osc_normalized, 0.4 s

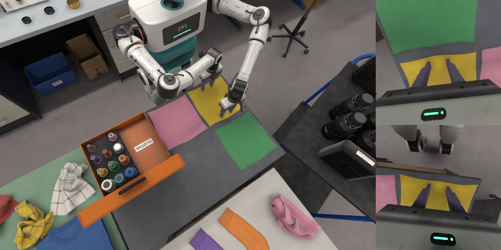R 308 78 864, 0 0 -100, 8 100 0, 50. L 510 60 864, 0 0 -100, -8 -100 0, 50. Base. Camera 758 -439 1849, -29 26 -92, 58 81 5

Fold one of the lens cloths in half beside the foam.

[0.000, 0.000, 0.000, 0.000, 0.000, 0.000, 0.37, 0.001, 0.000, -0.005, 0.005, -0.006, -0.005, 0.37, 0.000, 0.000, 0.000]
